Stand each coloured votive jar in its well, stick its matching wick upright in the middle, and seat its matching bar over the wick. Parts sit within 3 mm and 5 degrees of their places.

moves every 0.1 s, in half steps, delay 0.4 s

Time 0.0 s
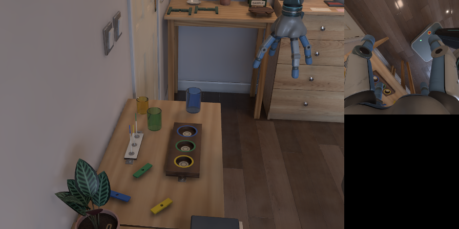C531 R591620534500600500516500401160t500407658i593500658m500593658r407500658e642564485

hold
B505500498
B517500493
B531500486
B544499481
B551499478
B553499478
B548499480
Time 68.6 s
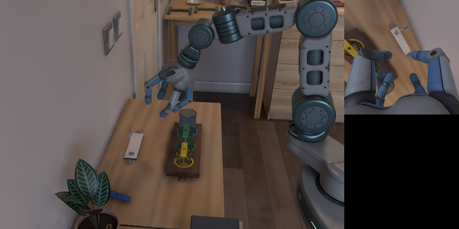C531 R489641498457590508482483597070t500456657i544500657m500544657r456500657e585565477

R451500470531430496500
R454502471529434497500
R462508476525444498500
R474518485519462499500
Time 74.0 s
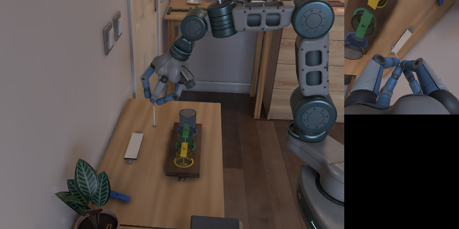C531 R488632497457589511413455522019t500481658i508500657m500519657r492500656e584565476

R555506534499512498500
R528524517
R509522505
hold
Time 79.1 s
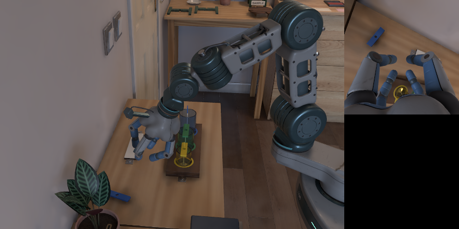C531 R478657456460590517552507585039t500471658i529500658m500529657r471500658e569566459

R479528463486530508500
R491516482
R498506494498504501500
hold
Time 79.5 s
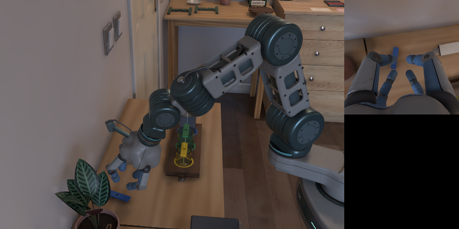C531 R467664438460590518583527548039t500471658i529500658m500529657r471500658e554570446

hold
R500510500
R502522499500498500500
R500526500
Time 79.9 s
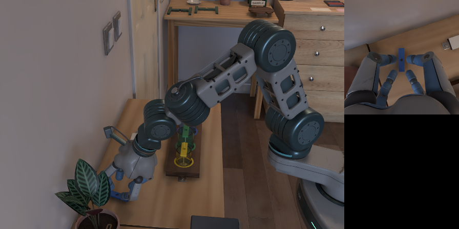C531 R466667435460590518587531538039t500471658i529500658m500529657r471500658e550572442

R500524500
R500520500
R500516500
R500510500
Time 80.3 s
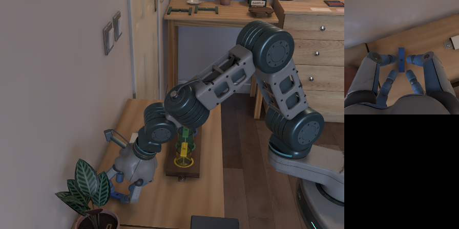C531 R466670435460590518587531539039t500471658i529500658m500529657r471500658e549573442

hold
hold
Rt500506500i494500500m500496500r505500500
R501502502
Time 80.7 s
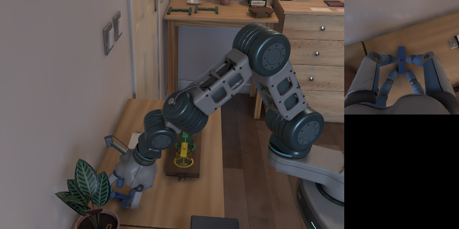C531 R465674435460590518587531539039t500471658i529500658m500529657r471500657e547574441

R500504500t500506500m500496500
Rt500504500i496500500m500496500r505500500
Rt500501499i498500499m500499499r501500499
R500498500t500503498i494500497m500495498r505500498
R502486506500502500500
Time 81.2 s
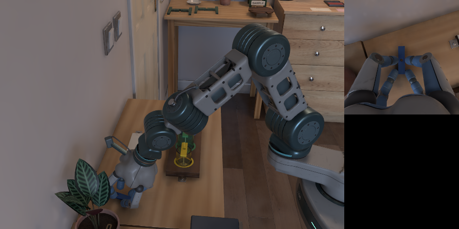C531 R466675435460590518587531539031t500476658i524500658m500526657r475500657e547574441

R507470512500506500500r505500498
R519456531500516500500
R530452546500524500500
R532460552500526500500e534474503
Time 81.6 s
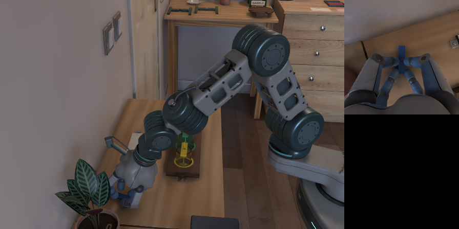C531 R466674435460590518587531539026t500479656i520500656m500524657r477500657e547574441

R531470550500524500500e529476486
R528476543502524499500e528482480
R532476547502526499500e526486483
R540470566502534499500e532488483
